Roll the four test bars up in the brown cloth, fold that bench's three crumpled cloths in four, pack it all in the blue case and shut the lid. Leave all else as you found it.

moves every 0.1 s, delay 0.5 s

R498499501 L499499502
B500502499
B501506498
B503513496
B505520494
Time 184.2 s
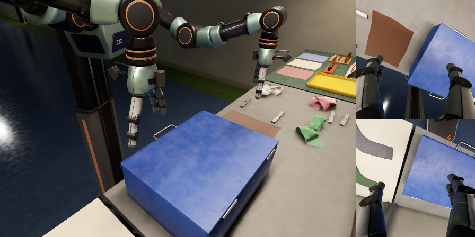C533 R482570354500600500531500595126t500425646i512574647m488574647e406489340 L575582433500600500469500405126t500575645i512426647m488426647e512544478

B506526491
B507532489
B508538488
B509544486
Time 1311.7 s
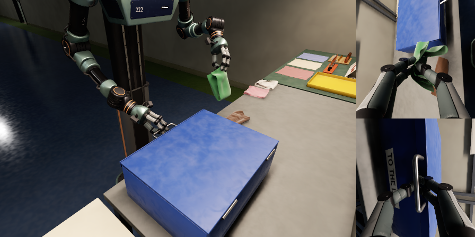C533 R485624421582545464534412468000t500495642i512506645m488502644e386558489 L549580481510568427444564552000t500508647i512494648m488493648e511556595

Rt500515492i500487494
hold
Rm500489495
Rt500515492i500487493
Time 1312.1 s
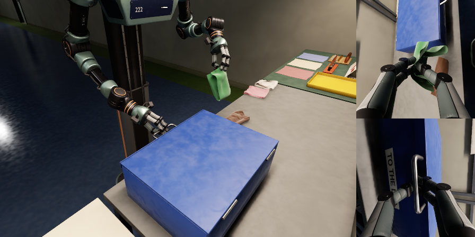C533 R486625420582545464534412468000t500495643i512503645m488501644e387559488 L549580482510568427444564552000t500508647i512494648m488493648e511556595

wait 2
R499498501
R499497501
R499495501
R499493501
R499492501
R499492501
R499492501
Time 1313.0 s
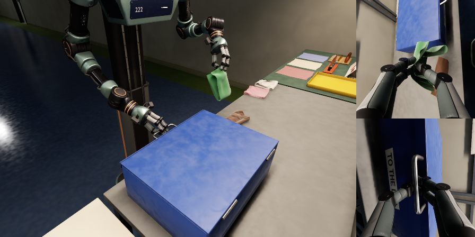C533 R486625420582545464535412468000t500496643i512502645m488501644e387559488 L549580482510568427444564552000t500508647i512494648m488493648e510556595

R499491501
hold
R499497501
hold
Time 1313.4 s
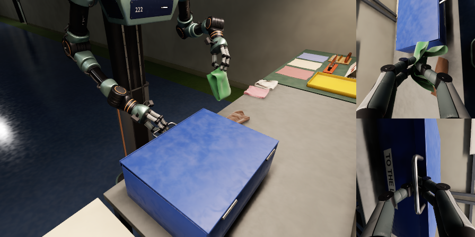C533 R486622420582545464534412468000t500496643i512502645m488501644e386558489 L549580482510568427444564552000t500508647i512494648m488493648e510556595

hold
R499492501
R500486500
R501481500
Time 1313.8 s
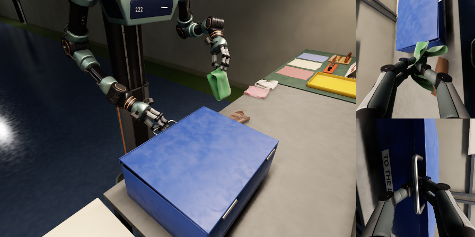C533 R486620420581545464535412468000t500496643i512502645m488501644e386558489 L549580482510568427444564552000t500508647i512494648m488493648e510556595

R501480499
R501478499500500499500
R502477498
R502475497499500499500
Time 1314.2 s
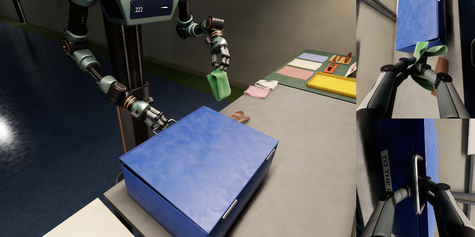C533 R486617420582545464535412468000t500496643i512502645m488501644e385557490 L549580482510568427444564552000t500508647i512494648m488493648e510556595

R503474497
R504473496499500499500i500488494
R504472495
R505471494499500499500t500515491
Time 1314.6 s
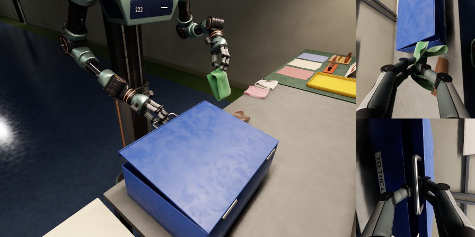C533 R487609419582545464534412468000t500496643i512502645m488501644e383556490 L549580482510568427444564552000t500508647i512494648m488493648e510556595

R506471494
R507471493
R507472492500499499500
R508471491
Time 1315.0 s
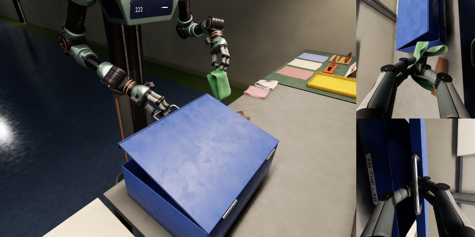C533 R489598418582544463533411469000t500496643i512501645m488501644e382555490 L549580482510568427444564552000t500508647i512494648m488493648e510556595

R509473491500498499500
R509473490
R509474490500499499500
R510475490501499499500
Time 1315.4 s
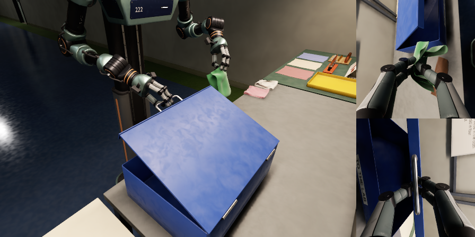C533 R492587415583543463533411469000t500496643i512501645m488501644e382557487 L549580482510568427444564552000t500508647i512494648m488493648e510556595

R511476490
R511478489500499500500
R511479489500499500500
R511480490501499500500
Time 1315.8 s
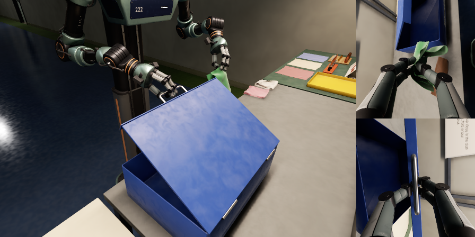C533 R496576411584542465532410470000t500496643i512501645m488501644e384561478 L549580482510568427444564552000t500508647i512494648m488493648e510556595

R510482490
R510482490
R509484491500500501500t500515492
R508486492
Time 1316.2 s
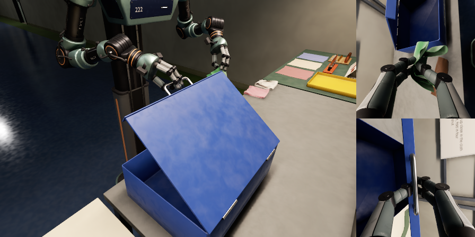C533 R501567406585542467532410470000t500496643i512501645m488501644e388565468 L549580482510568427444564552000t500508647i512494648m488493648e510556595

R507488493500501501500t500513493i500490495m500490495
R504493496t500507497i500496498m500495498
R501496499t500500499i500501500m500501500
Rt500498501i500503501m500503501
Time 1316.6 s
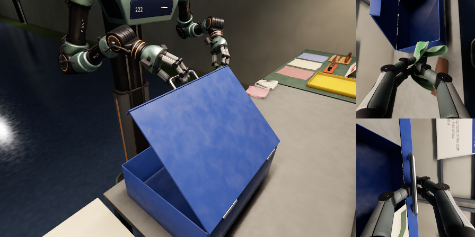C533 R505560402584543467533411469000t500496643i512501645m488501644e395569460 L549580482510568427444564552000t500508647i512494648m488493648e510556595

Rm500502501
R500498500
R502493498
R505488495501500501500i500499500
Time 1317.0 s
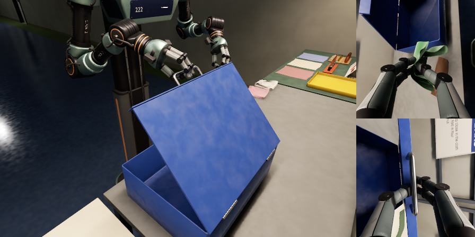C533 R508557400584543467534411469000t500495643i512502645m488502645e401570458 L549580482510568427444564552000t500508647i512494648m488493648e510556595

R508486493m500499500
R509485491501501501500t500509496i500494497m500494497
R510485490501501502500t500517491i500488494m500488494
R511485489t500520489i500486493m500486493
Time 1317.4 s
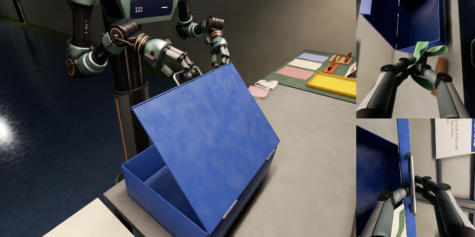C533 R508556400584543467533411469000t500493645i512504646m488504646e402571457 L549580482510568427444564552000t500508647i512494648m488493648e510556595

R512484488501500502500t500516492i500490495m500489495
R513484487502501502500t500508496i500496498m500495498
R514484486t500502499i500501500m500501500
R514485486501501502500t500499500i500503501m500503501
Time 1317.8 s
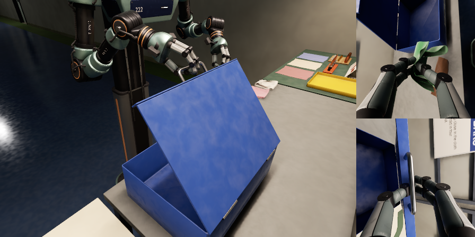C533 R512550396583545467535412467000t500494644i512501645m488501645e411572451 L549580482510568427444564552000t500508647i512494648m488493648e510556595

R508489491
hold
hold
hold
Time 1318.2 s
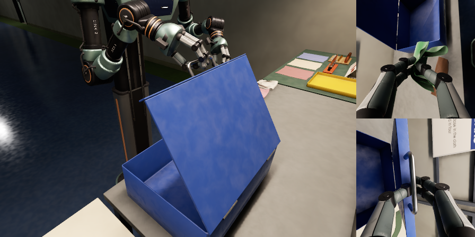C533 R518544390581548467537414465000t500495644i512501645m488501645e425572443 L549580482510568427444564552000t500508647i512494648m488493648e510556595

Rm500499500
R499499500t500507497i500495498m500495498
R502496498t500515493i500489495m500489495
R505492496501500501500t500519490i500487493m500487493
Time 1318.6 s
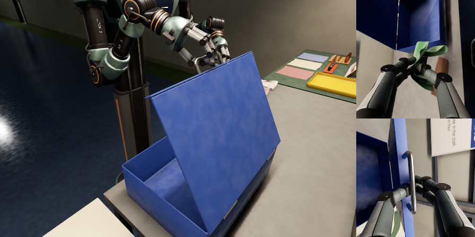C533 R521542388580549467538414465000t500493644i512503645m488503646e430571440 L549580482510568427444564552000t500508647i512494648m488493648e510556595

R509490493502500502500t500512494i500493496m500492496
R511488491502501502500t500504498i500499500m500499499
R512488489502501502500t500499500i500503501m500503501
R513488488502501503500i500502501
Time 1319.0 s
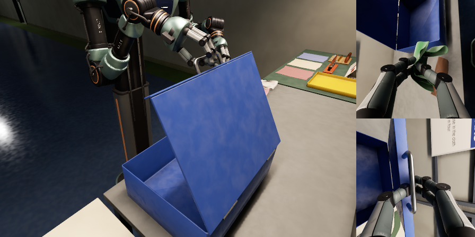C533 R521542388580549467538414465000t500494644i512501645m488501645e431571440 L549580482510568427444564552000t500508647i512494648m488493648e510556595

R514488487502500503500t500504498i500499499m500499499
R515489485502500503500t500507497i500496499m500496499
R516490484502501503500t500514493i500491496m500491496
R517490483502501503500t500519490i500487494m500487494
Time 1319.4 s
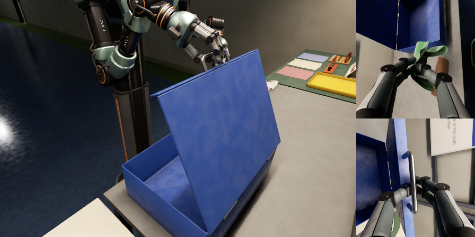C533 R526538383579552467540417462000t500494644i512502645m488502645e440568435 L549580481510568427444564552000t500508647i512494648m488493648e510556595

R517490482502501503500t500514492i500491495m500491495
R517491482503501503500t500507496i500497498m500496498
R517492483503500504500t500500499i500502501m500502501
R516492483503500504500t500499500i500503501m500503501
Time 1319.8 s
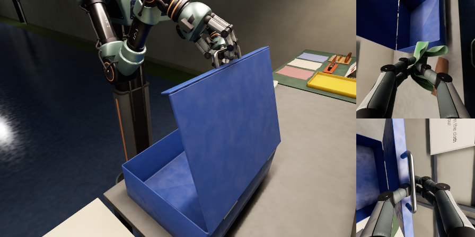C533 R533535377576557469543420459000t500494644i512501645m488501645e450562429 L549580482510568427444564552000t500508647i512494648m488493648e510556595

R516494483503501503500
R516495484503501503500i500501500m500501500
R514496485502500503500t500508497i500495498m500495498
R513497486502500503500t500502500i500500501m500499500
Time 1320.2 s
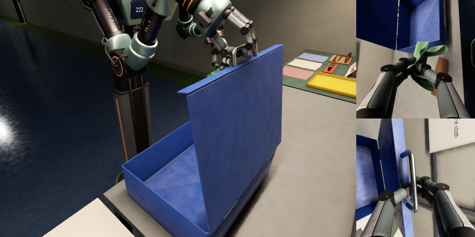C533 R541532369573562471547424456000t500494644i512501645m488501645e459554422 L549580482510568427444564552000t500508647i512494648m488493648e510556595

R512497487502501502500t500504498i500498499m500498499
R510498490502501502500t500500499i500501500m500501500
R506498493t500500499
hold
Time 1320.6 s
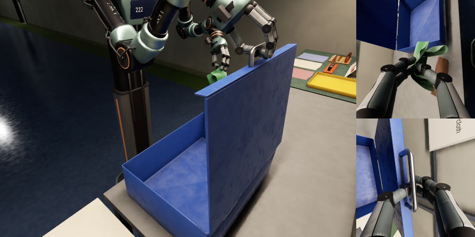C533 R548530363569567473551428452000t500494644i512502645m488502645e466546417 L549580482510568427444564552000t500508647i512494648m488493648e510556595

Rt500501500
hold
hold
Ri500499500m500499500
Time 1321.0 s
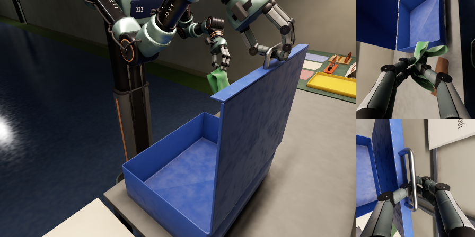C533 R553530358567570474553431450000t500494644i512503645m488503646e470540414 L549580482510568427444564552000t500508647i512494648m488493648e510556595

hold
R498499501t500502500
hold
R498498501
R498498501
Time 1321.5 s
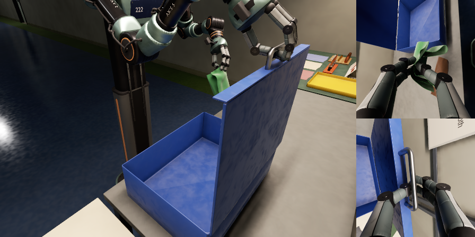C533 R553530358567569474552431450000t500494644i512503646m488503646e470540414 L549580482510568427444564552000t500508647i512494648m488493648e510556595

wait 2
R500499499500500501500
R502498497
R504498495501500501500
R505499494501500501500
R505499494501500501500
R505499495501500501500
R505498495501500501500
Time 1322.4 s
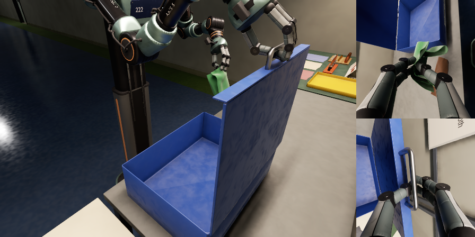C533 R553530357567570474553431450000t500494645i512503646m488503646e470539414 L549580482510568427444564552000t500508647i512494648m488493648e510556595

R505499495501500501500
R504499495501500501500
R503499497
hold
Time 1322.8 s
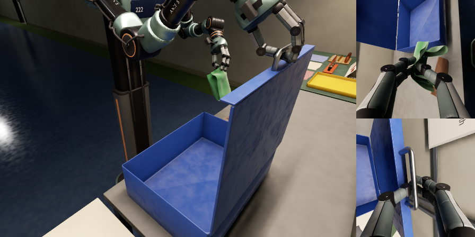C533 R556530355565571475554433449000t500494645i512503646m488503646e472536412 L549580482510568427444564552000t500508647i512494648m488493648e510556595

R499499500
hold
Rt500502499m500498499
R499499500t500510495i500493496m500492496
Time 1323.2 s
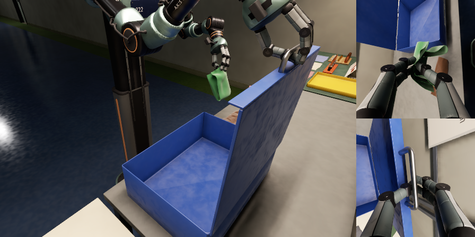C533 R559530353564573477555435448000t500494645i512503646m488503646e473532411 L549580482510568427444564552000t500508647i512494648m488493648e510556595

R501499498500500501500t500517491i500487493m500487493
R503499496t500518490i500486493m500486493
R504499495501500501500
R505499495501500501500
R506498494501500501500
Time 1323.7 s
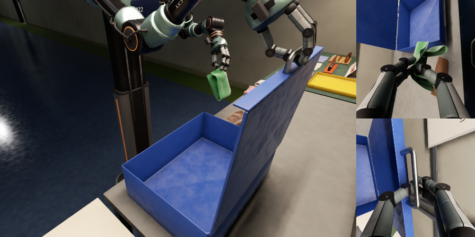C533 R559530352564573477555435448000t500494644i512503646m488503646e474532411 L549580482510568427444564552000t500508647i512494648m488493648e510556595

R506499493501501501500m500487493
R506499493501501502500
R506499494501500502500
R507499494501500501500
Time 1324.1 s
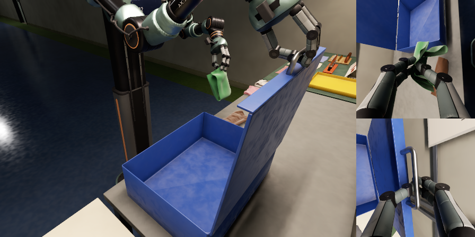C533 R561530350563574477556436447000t500497643i512501645m488501645e475529410 L549580482510568427444564552000t500508647i512494648m488493648e510556595

R507498493501500500500
R506498494501500501500
R503497496
R501496499
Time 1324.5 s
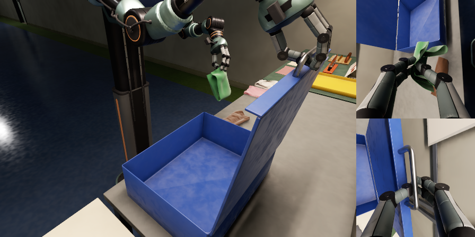C533 R564531347561576478558439446000t500496644i512501645m488500645e477523408 L549580482510568427444564552000t500508647i512494648m488493648e510556595

Rt500513493i500490495m500490495
Rt500507496i500496498m500496498
Rt500500499i500501500m500501500
Rt500499500i500502501m500502501
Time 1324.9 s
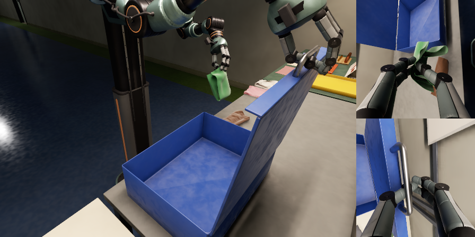C533 R567532345560578480559441445000t500496644i512501645m488500645e478518407 L549580481510568427444564552000t500508647i512494648m488493648e510556595

hold
hold
hold
hold
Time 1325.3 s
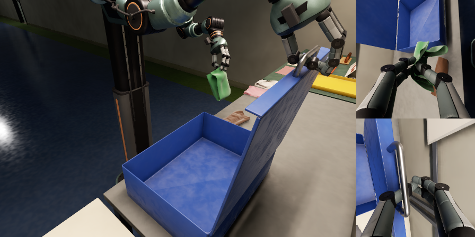C533 R567532344560577479558440445000t500495644i512501645m488501645e479518407 L549580482510568427444564552000t500508647i512494648m488493648e510556595

hold
hold
R495496504500500500500
R491495507499500499500
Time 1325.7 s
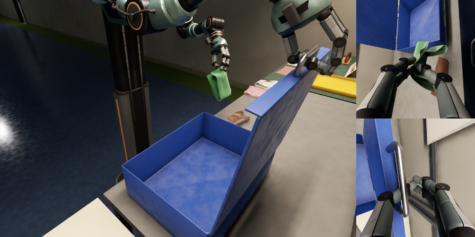C533 R567532344560577479558440445000t500493644i512502646m488502646e479517407 L549580481510568427444564552000t500508647i512494648m488493648e510556595

R489495510t500503500i500499500m500499500
R488495511499500499500
R489495510499500498500
R490495509499500498500t500503499
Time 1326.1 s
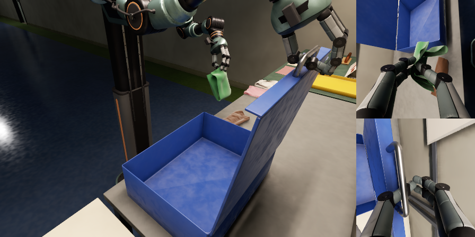C533 R567532345560577479558440445000t500493645i512502646m488502646e478518407 L549580481510568427444564552000t500508647i512494648m488493648e510556595

hold
R497496503
hold
hold
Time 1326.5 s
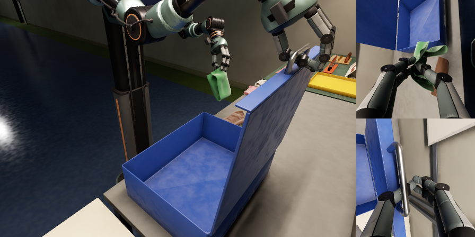C533 R563531348562575478557437446000t500493646i512502646m488502646e476526409 L549580481510568427444564552000t500508647i512494648m488493648e510556596

hold
Rt500502499i500501500m500501500
Rt500496499i500507500m500507500
Rt500489500i500515501m500515501
Rt500488500i500517501m500517501
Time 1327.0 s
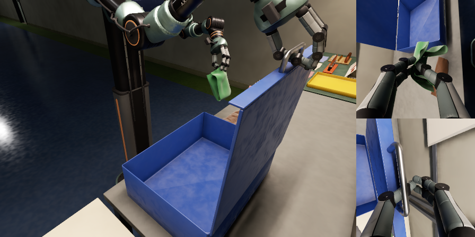C533 R562531349563574477556436447000t500493646i512502646m488502646e475528409 L549580481510568427444564552000t500508647i512494648m488493648e510556596

Rt500490500
Rt500494500m500507500
Rt500496500
Rt500500499
Rt500502500
R499498500
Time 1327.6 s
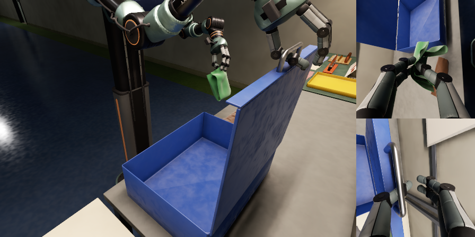C533 R562530349563574477556436447018t500481646i512516647m488516647e475527409 L549580482510568427444564552000t500508647i512494648m488493648e510556596

R498497500
R498496500
R498496500
R498495501
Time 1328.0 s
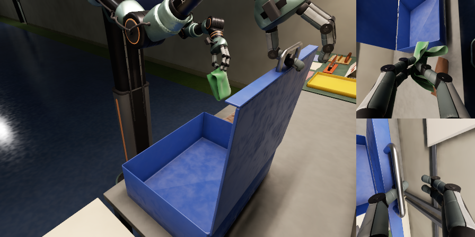C533 R562530349563575477556437447026t500477645i512520647m488520647e476527409 L549580482510568427444564552000t500508647i512494648m488493648e510556595

R496493501
R494491502t500501499
R491488503
R488484504t500504499
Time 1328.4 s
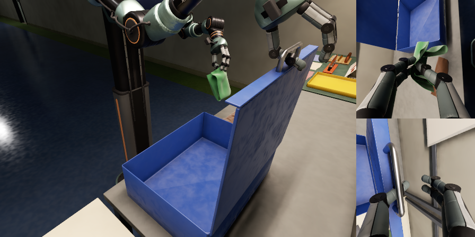C533 R562529349562575478556437447025t500478646i512520647m488520647e476527409 L549580482510568427444564552000t500508647i512494648m488493648e510556595

R486480505t500507498
R486479506t500509498
R488488505
Rt500501500
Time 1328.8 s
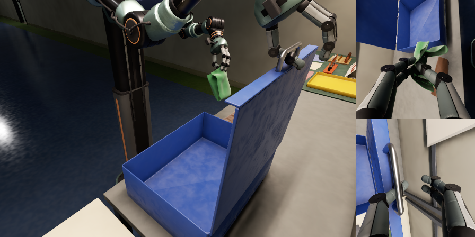C533 R561528349563575477556437446028t500475647i512520647m488520647e475527409 L549580481509568427444564552000t500508647i512494648m488493648e510556596

R499501500t500498501
hold
hold
hold
